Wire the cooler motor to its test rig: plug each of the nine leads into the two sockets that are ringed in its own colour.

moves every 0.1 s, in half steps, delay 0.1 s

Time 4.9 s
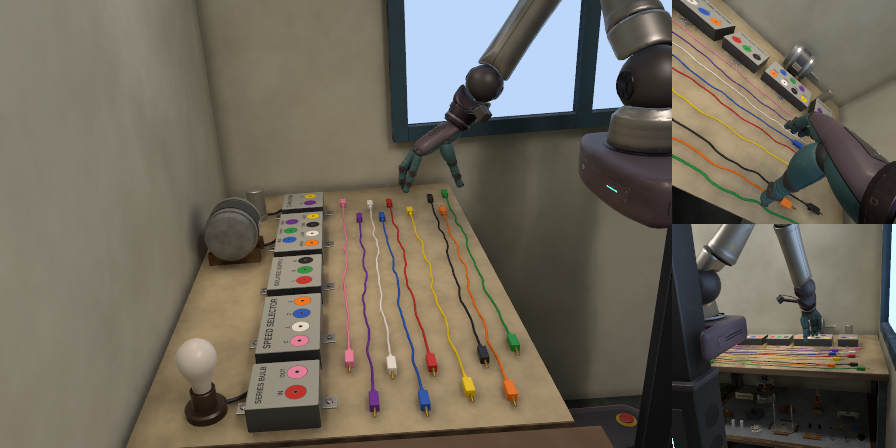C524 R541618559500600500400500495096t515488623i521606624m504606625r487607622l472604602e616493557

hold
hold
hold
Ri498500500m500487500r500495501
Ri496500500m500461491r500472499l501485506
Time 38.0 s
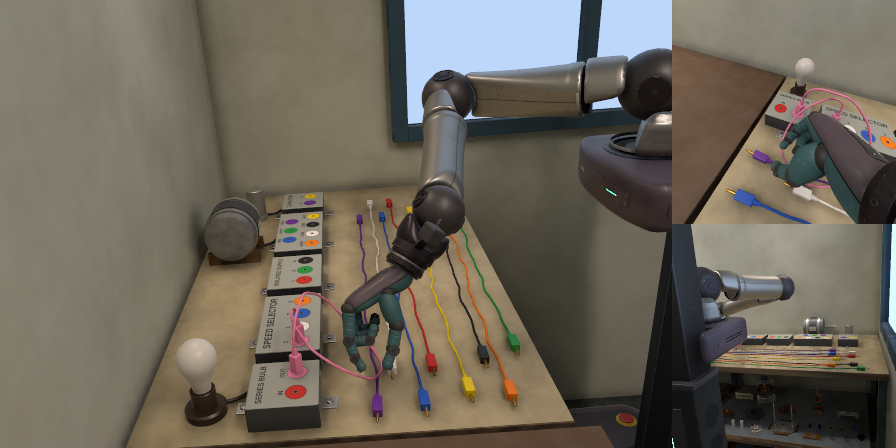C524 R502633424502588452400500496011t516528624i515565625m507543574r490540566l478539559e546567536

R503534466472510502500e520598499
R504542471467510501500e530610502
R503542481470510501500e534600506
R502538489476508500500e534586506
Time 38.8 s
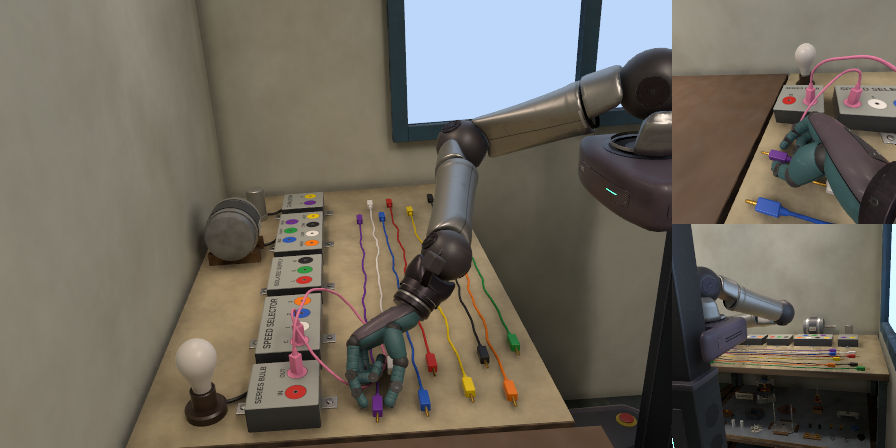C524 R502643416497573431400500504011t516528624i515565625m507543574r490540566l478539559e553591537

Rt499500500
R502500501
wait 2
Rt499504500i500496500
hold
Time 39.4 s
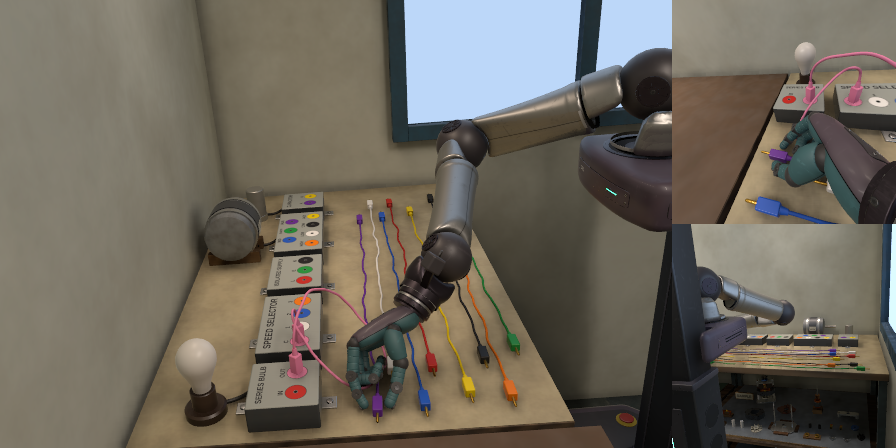C524 R502643416497572431400500504010t516529624i515565625m507543574r490540566l478539559e553591537

Ri500495500
Rt499504500i500494500
Rt499504500i501494500
Rt499505500i501493500
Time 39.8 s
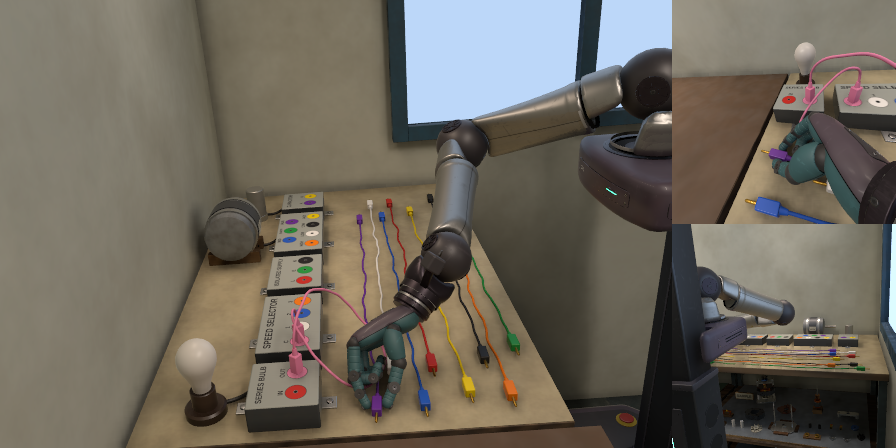C524 R502643416497572431400500504005t516532625i515560626m507543574r490540566l478539559e553591537

Rt500504499i501494499
Rt501516495i503483494m500500498r500500498l501500498
Rt502528489i505472487m500500497r500500497
Rt503532486i506469484m500500497l501500497
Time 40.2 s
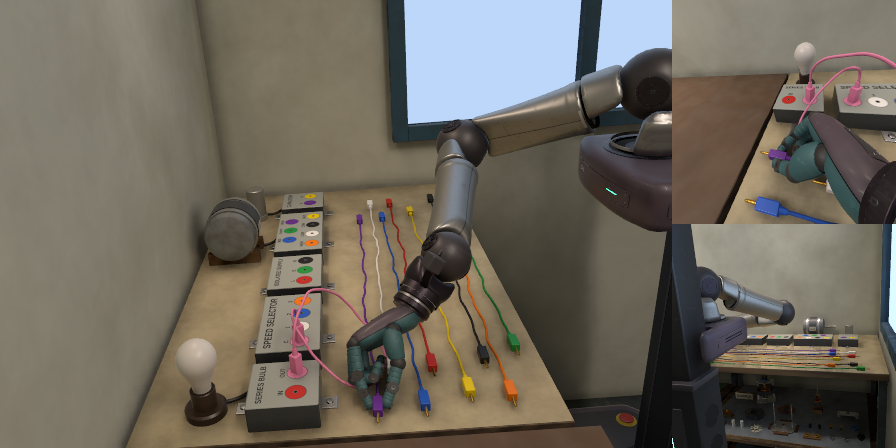C524 R502643416497572431400500504002t516533625i516557626m507543574r490540566l479539559e553590537

Rm500500497r500500497
R502490501m500500497r500500497l501500498
R501478508502500501500m500500497l500500498
R498458527507498504500t502529488i505472486m500500497r500500497l500500498
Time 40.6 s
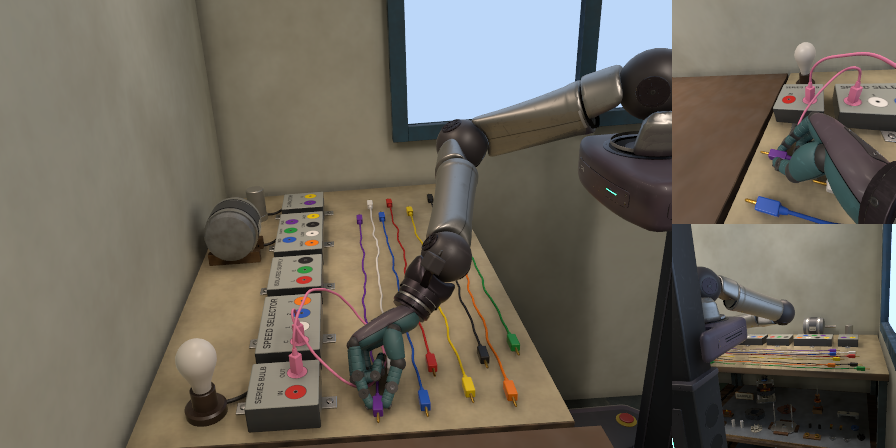C524 R502643416497572431400500504001t516534625i516557626m507543569r490540562l479539556e553590537

R495442551513494506500t501521493i504479492m500500497l500500498
R489432580523490510500t501515495i503484494m500500497r500501497l500501498e497382553
R486430602531486511500t501516495i503484494m500500497r500501497l500501498e505362558
R483434617536484513500i503483494m500500497l500501498
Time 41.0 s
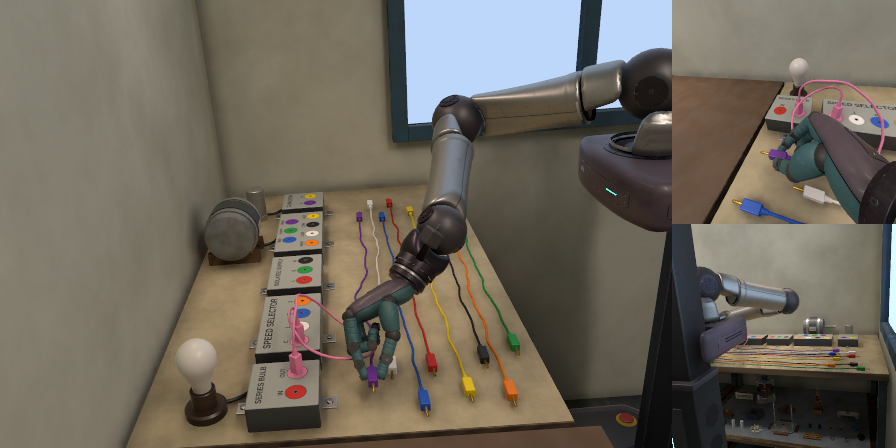C524 R501634425496577437400496500001t515534625i516557626m507544566r490540559l479540553e552579542

R481442626538484514500t501518494i502481493m500501498r500501498
R478450629538484514500t501517495i502483494l500501499e536348544
R478454629538484514500m500501499r499502499e544354535
R477458631538482514500l500501499e550360528
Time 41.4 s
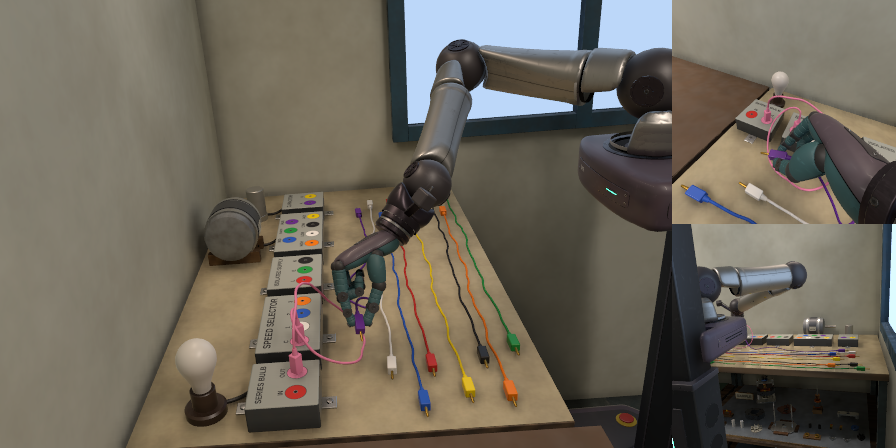C524 R498626443495587452401489491002t515534625i516557626m507544563r490541556l478541551e555555551

R478462632538482514500e552364516
R475464632539482516500e553374506
R474468634539484516500e551384496
R474470634539484516500e549396489
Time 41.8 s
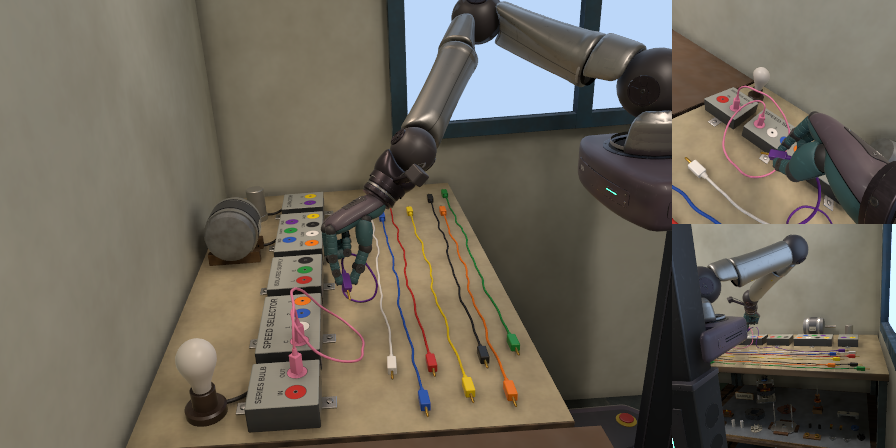C524 R493620468490596473404483477002t515534625i516557626m507545563r490543556l478542551e563533555

R474474634538484514500e546406484
R472476632538484514500e541420483
R472478632538484514500e537436485
R470480633539484516500e530450489
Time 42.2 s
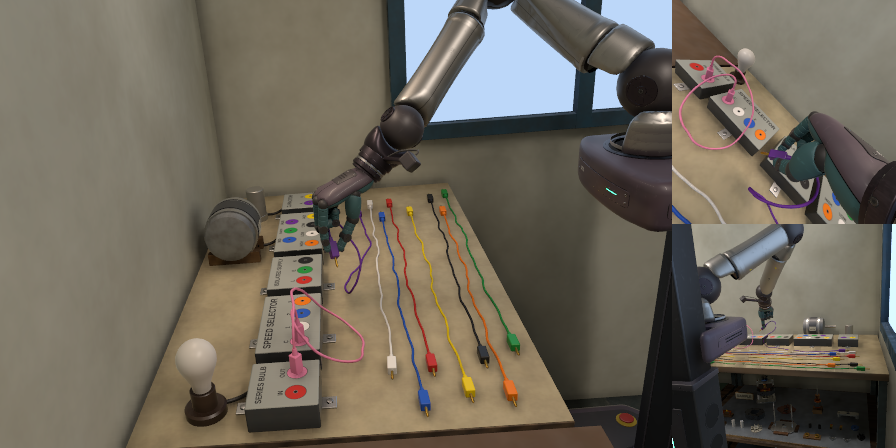C524 R487616490483598493408481465002t515534625i516557626m507545563r490543556l478542551e571517553

R470484633541484514500e528464495
R468486634541484514500e523478501
R467490633538482514500e519492509
R467494633538482514500
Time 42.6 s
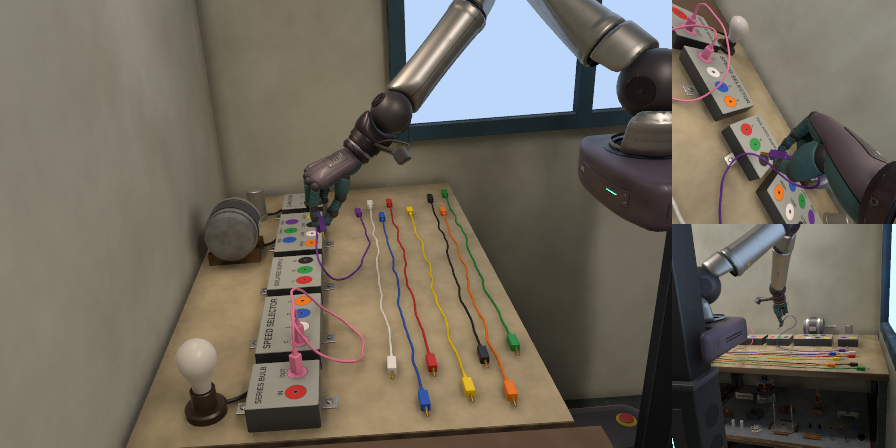C524 R481614512474596512414483452002t515534625i516557626m507545563r490543556l478542551e576511552

R464498633538484514500
R462502632539484516500
R458506631539484516500
R458514628539484516500t502519493i504480492
